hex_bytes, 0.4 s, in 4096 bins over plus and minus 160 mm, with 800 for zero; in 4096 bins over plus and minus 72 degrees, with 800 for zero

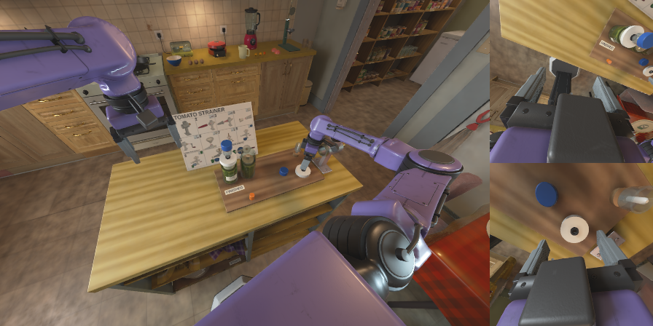R 300 605 541, -3 100 1, 39 0 92, 94. L -224 293 300, 0 100 0, 84 0 54, 94. Base. Camera 718, 0 76 65, 100 0 0

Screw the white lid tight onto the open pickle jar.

7AE81C9E18037E87AE000800800800800800800000800800800
